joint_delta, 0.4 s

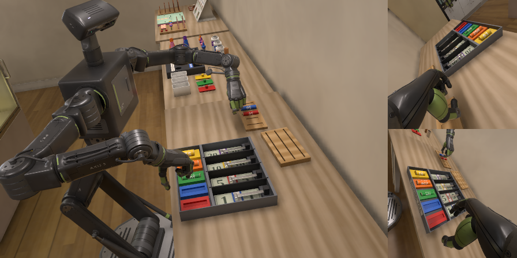R joints 92 97 -88 122 109 -60 -31, 353 -343 182, 1 0 -100, 63 78 0, 59, tips 15 10 124, 24 84 125, 7 84 126, -10 40 66, -21 39 59. L joints 65 53 -67 89 103 -67 -49, 495 209 94, -1 0 -100, -22 98 0, 17, tips 17 -25 106, 17 -69 107, 6 -43 74, -10 -41 66, -22 -39 59. Torso joints 453. Base. Camera 598 -1096 847, -19 83 -53, 98 14 -12

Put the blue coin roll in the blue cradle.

R500500500500500501500499t500500500i500500500m500500500r500500500l500500500 L517501513296567419308501t500500500i500500500m500500499l500500500 B500500500
